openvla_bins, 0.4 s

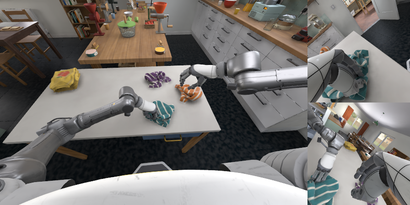R 168 -88 528, -31 45 84, -85 -53 -3, 26, tips 15 30 134, 25 72 136, 6 72 135, -11 73 131. L -17 96 671, 6 60 80, -100 2 6, 0, tips 18 -48 130, 25 -63 134, 6 -64 133, -11 -62 131. Base. Camera 1412, 0 -60 -80

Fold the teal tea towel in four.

128 128 128 128 128 128 63 128 128 128 128 128 128 128 128 128 128 128 128 128 127 127 128 128 128 0 128 125 128 128 129 128 128 129 128 128 129 128 128 128 128
